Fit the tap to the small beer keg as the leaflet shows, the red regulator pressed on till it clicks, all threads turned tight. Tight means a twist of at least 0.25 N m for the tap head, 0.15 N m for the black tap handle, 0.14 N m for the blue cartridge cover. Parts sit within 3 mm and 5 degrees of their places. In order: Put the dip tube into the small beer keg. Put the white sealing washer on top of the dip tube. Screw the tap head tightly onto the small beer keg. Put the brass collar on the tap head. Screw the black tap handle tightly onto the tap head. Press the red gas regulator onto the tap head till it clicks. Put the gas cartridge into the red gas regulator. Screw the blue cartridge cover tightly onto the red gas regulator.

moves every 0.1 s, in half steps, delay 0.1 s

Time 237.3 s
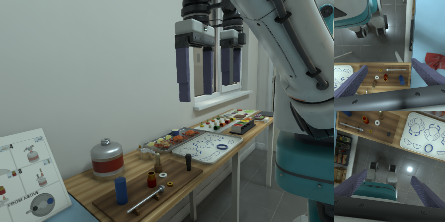C511 R560513430500600500554500584128e615459479 L520517375500600500445500416128e519469303

hold
R500494500 L500494500
R500482500e500482500 L500482500e500482500
R500466500e500464500 L500466500e500464500
R500454500e500456500 L500454500e500456500
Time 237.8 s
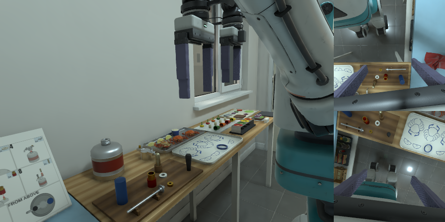C511 R560510430500600500554500584128e615458479 L520514375500600500445500416128e519467303

R500448500e499456497 L500448500e501456503
R501452498e499458497 L500452500e502458501
R500460500e500460500 L500460500e500460500
R500462500e500460500 L500462500e500460500
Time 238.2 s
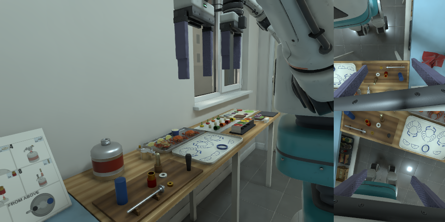C511 R560499430500600500554500584128e615448478 L520503375500600500445500416128e519457303

R500464500e499462502 L500466500e498462499
R500474500e500464504 L500476500e497464496
Re501478503 L500490500
hold
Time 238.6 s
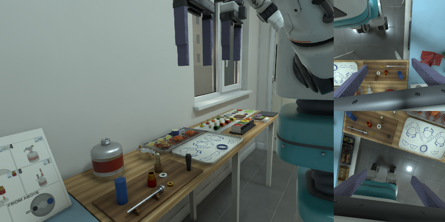C511 R560492430500600500554500584128e615439479 L520496375500600500445500416128e519449303

hold
hold
hold
R503500506 L495520509500492500500
R509500517 L489542515499482497460
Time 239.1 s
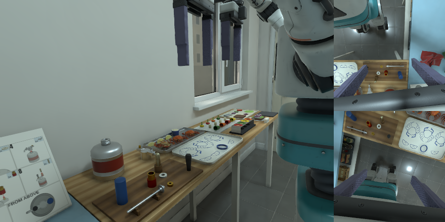C511 R560493430500600500554500584128e615438479 L520497375500600500445500416128e519448302

R516500532 L488550518497466496460
R522500547 L489548519498452495460e495498513
R532500561 L492544518498444495460e499496511
R539500574 L491538516498442495460e490508510
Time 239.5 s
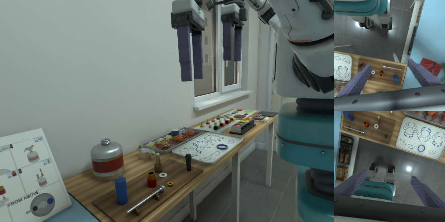C511 R563493437500600500554500584128e620441484 L518507379503600499468500405096e517449305

R540498580 L491538516499442493460e483518506
R539500582 L490538517501440494460
R541500582e555534533 L491538516501440494460
R544500582e555534529 L493538517503440495475e488514498
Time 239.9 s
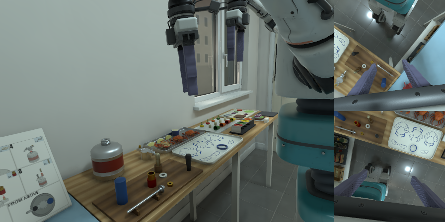C511 R572493454499600499554501584128e632449493 L516516383508600501513500401065e514451307

R542498581e552538527 L490538517503440495500e482524495
R541500582e547540522 L490538517504440493500e490518494
R541500582e549536516 L489538519506440494500e495512493
R542500581e555518501 L489536519505440496500e489522491
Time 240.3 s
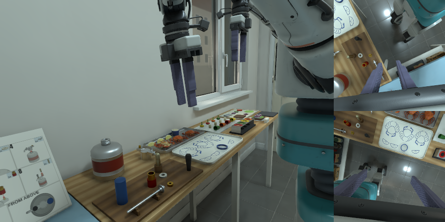C511 R581493472499600499554501584128e644458499 L514524386512599507556500417040e511455307

R540500580e559502489 L488536516505440496500
R538498576e554496485 L488538516506440497500e490522490
R533498564e543496485 L488538518505440498500e489524491
R526500551e530496487 L488538518507440499500e492518493
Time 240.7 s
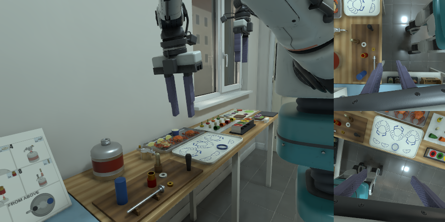C511 R591493490500600499554501584128e657460498 L512533391509598516588500452040e509459305

R518500538e519496490 L486538517507440499500e491520495
R511498522e510496494 L486538517508440498500e489518499
R504498509 L486538517507440499500e487520502
L484536516506440501500
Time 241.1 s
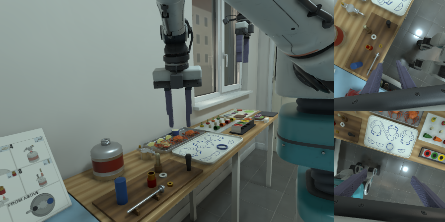C511 R595493498500600499554501584128e662460496 L509542395501597524600500496040e507463305

L485536515508440502500e488510516
L485538515508440502500e486512522
L485538515507440504500
L483538514505438503500
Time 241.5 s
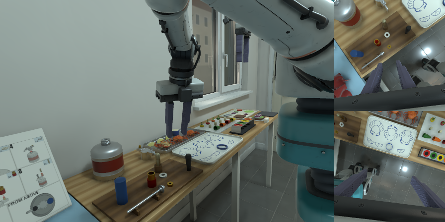C511 R595492499500600500554500584128e662460496 L505550398488596526591500541040e504466308

L483536514507438504500
L484538512506440506500
L485538510503440506500
L485538510503438506500e489500577
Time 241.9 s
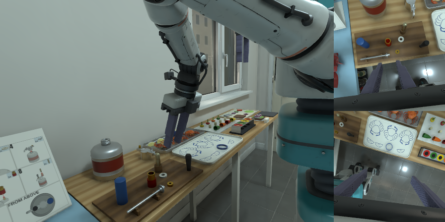C511 R595492499500600500555500584128e662460496 L502559401474594521563500577040e501465320

L485536510503438506500e493504578
L486536508503440506500e496512580
L486538508503440506500e499518580
L486538508501440507500
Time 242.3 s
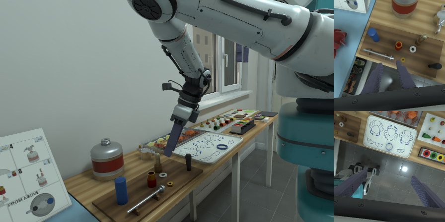C511 R595492499500600500554500584128e662460496 L499567403462592508522500598040e500466338

L489538508501440507500
L490536506501440507500
L490536506499440506500
L492538507497442505500
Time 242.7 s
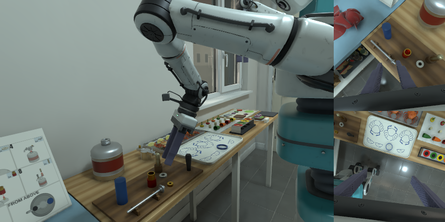C511 R595493499500600500554500584128e662460496 L496576405458590489475500597040e500473355

L493538508496446507500
L492536509497450505500
L492538509498460503500
L491540511498470503500e513536537
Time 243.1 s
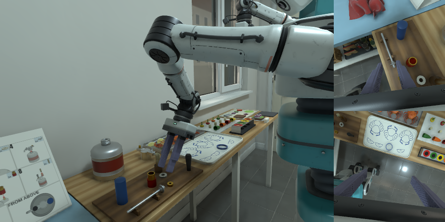C511 R595493499500600500554500584128e662460496 L494584407463588469437501578040e502483367

L491536511499482502500
L494526510501492503500
L495514504
hold
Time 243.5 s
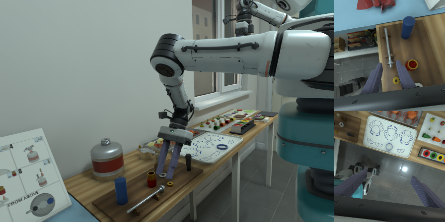C511 R595493499500600500554500584128e662460496 L492592409467587462425500566040e505491373

hold
hold
L501518503501498498500
L501536503e497538501
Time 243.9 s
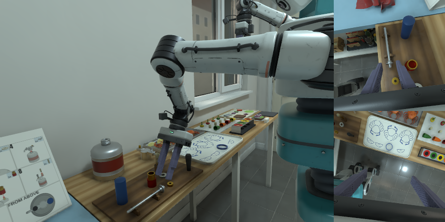C511 R595492499500600500554500584128e662460496 L492593409467587463425500566040e505491373

L500540500e497544498
L500538500e502538501
L502532501
L500522500
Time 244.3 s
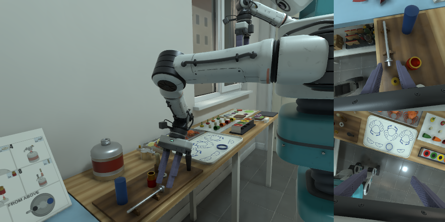C511 R595493499500600500555500584128e662460496 L492601409468587462424500566040e504499374

L500512500
hold
hold
L500500500500500500460
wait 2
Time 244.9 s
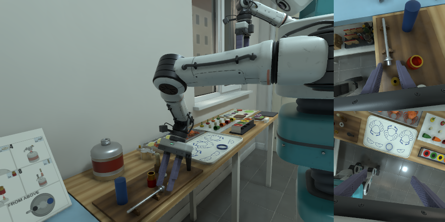C511 R595492499500600500554500584128e662460496 L492604409468587463425500566040e505501374

hold
hold
hold
hold
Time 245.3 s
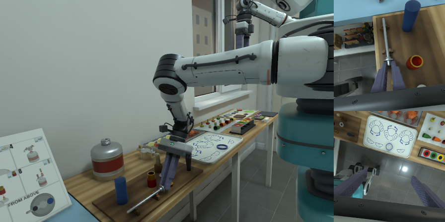C511 R595492499500600500554500584128e662460496 L492604409468587463425500566012e505501374

hold
L500476500
L497450501
L490430506
L477416512
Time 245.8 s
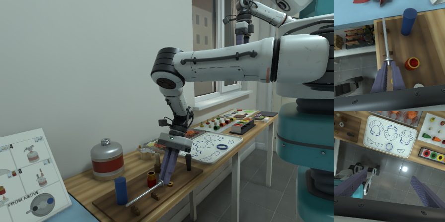C511 R595492499500600500554500584128e662460496 L492596410468587463425500566012e504498373

L463412521
L454412525
L448416528501498498500
L447420530505494496500
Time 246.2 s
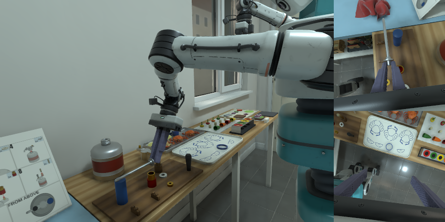C511 R595493499500600500554500584128e662460496 L483577415468587463424500566012e504488371

L453428531518482487500
L463436534532470479500
L463440534540466477500
L464442535542464478500
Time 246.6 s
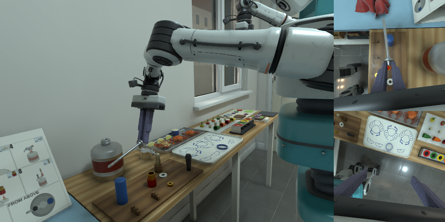C511 R595493499500600500554500584128e662460496 L474561422485596475414500552012e503484368

L464442535543464481500
L464442535545464486500
L462440536545464489500
L459438537547464490500
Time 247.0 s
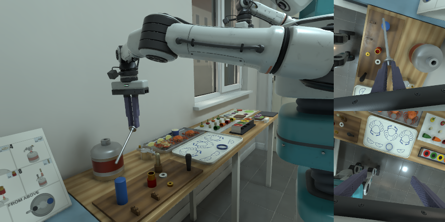C511 R595493499500600500554500584128e662460496 L466548430502600507403500526012e499482359

L456438537548464492500
L453438538548464497500
L451440539547464501500
L445442540548464504500
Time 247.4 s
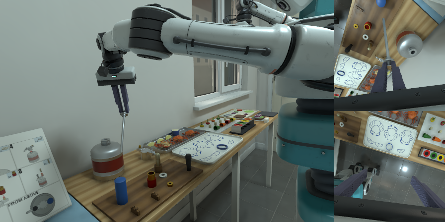C511 R595492499500600500554500584128e662460496 L455534438499590543400500498012e496482348

L438450541549466507500
L434458541545466509500
L439474535538470510500
L451486530531476510500e500500484
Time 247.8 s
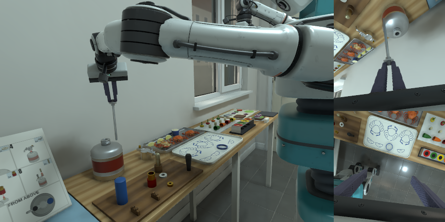C511 R595492499500600500554500584128e662460496 L442523447480570569404500472012e494484338

L458494527526480510500e506468497
L454496525522482510500e508462514
L451500523517484510500e506478526
L462508518510490506500e502500524
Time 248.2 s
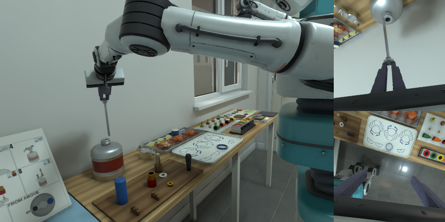C511 R595492499500600500554500584128e662460496 L431522453465554576409500458012e495480337

L478512511505496503500e500508516
L491510504
hold
hold
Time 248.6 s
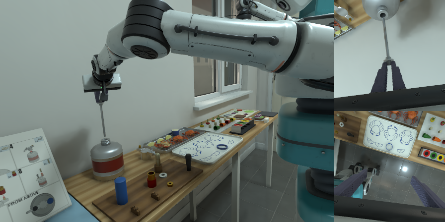C511 R595492499500600500554500584128e662460496 L427524455461550577411500455012e495481341

hold
hold
L501516498
L502534497502500501500
L502552497
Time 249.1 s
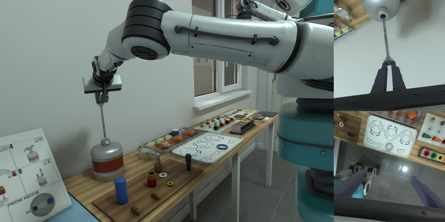C511 R595493499500600500554500584128e662460496 L427527455461550577411500455012e495481341

L501562498
L500566500e497524510
L500564500e499518513
L500558500
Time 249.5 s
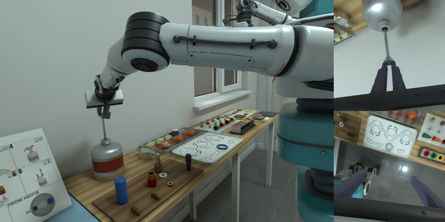C511 R595493499500600500555500584128e662460496 L427540455461550578411500455012e494487342

L500554500
L500548500
L500544500
L500540500
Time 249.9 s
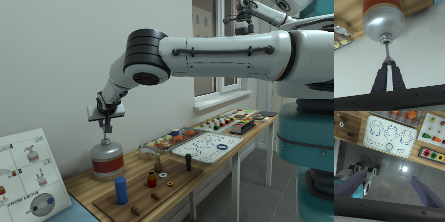C511 R595492499500600500554500584128e662460496 L428552455461550577411500455012e494493343

L500536500
L498530499
L500524500
L501520498
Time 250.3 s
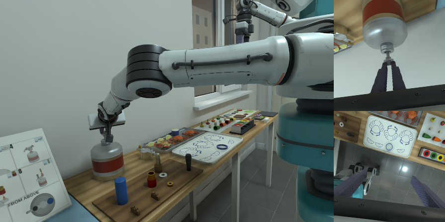C511 R595492499500600500554500584128e662460496 L427560455461550578411500455012e493499344

L500518500
L500516500
L502516501
L500510500
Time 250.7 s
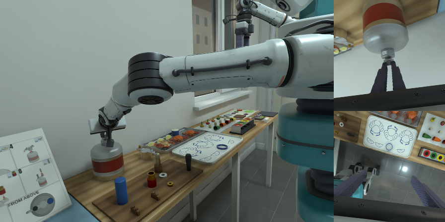C511 R595492499500600500554500584128e662460496 L428564455461550577411500455012e494502345

hold
hold
hold
L500500500500500500518
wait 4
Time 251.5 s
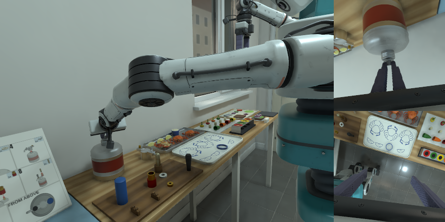C511 R595493499500600500554500584128e662460496 L427565455461550577411500455012e494504345

hold
L505490498500502500500
L512474495497504498500
L525470489489514496500
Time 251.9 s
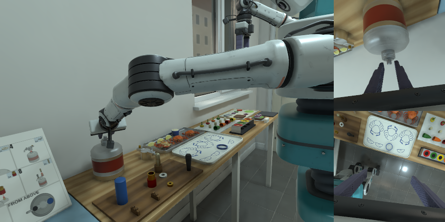C511 R595493499500600500554500584128e662460496 L428564455461550578411500455030e494503344

L540484481477530492500
L549498477471542491500
L552502476466548490500
L555504476464548494500
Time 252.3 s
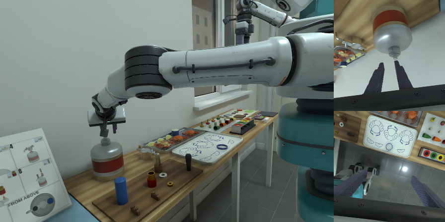C511 R595492499500600500554500584128e662460496 L436560451479563575403499474030e493500341

L553502475464548498500
L551504471463548500500
L549504470462548502500
L547504469464548507500
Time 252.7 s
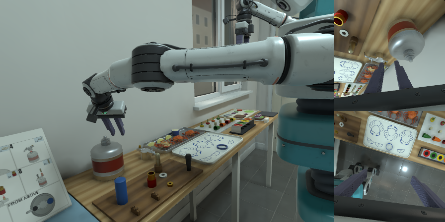C511 R595492499500600500555500584128e662460496 L447560445506581558401499512030e495497352

L545504468464548512500
L544502467464546514500
L541502468468546516500
L537502470471544518500
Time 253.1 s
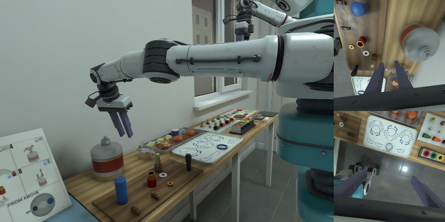C511 R595493499500600500554500584128e662460496 L457561438515594530412499547030e500493364

L533502473473542519500
L528500474479536518500
L525498480484530516500e500464491
L521498482489522512500
